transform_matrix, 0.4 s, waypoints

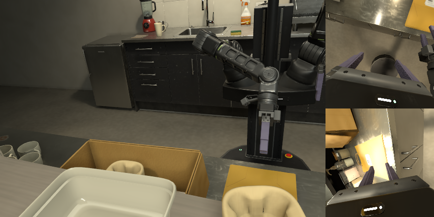R 694 15 891, 71 0 -70, -70 0 -71, 40. L 548 231 1030, 0 0 -100, 0 -100 0, 110. Camera 1474 30 1433, -81 -38 -43, -37 92 -11
right matrix: 0.006 -0.703 0.711 0.694 -1.000 -0.003 0.005 0.015 -0.001 -0.711 -0.703 0.891; gripper: 0.040
left matrix: 1.000 0.000 -0.003 0.548 0.000 -1.000 -0.001 0.231 -0.003 0.001 -1.000 1.030; gripper: 0.110

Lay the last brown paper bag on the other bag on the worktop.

right matrix: 0.002 -0.702 0.712 0.678 -1.000 -0.003 0.001 0.015 0.002 -0.712 -0.702 0.961
left matrix: 1.000 0.000 -0.001 0.548 0.000 -1.000 0.000 0.230 -0.001 0.000 -1.000 1.030
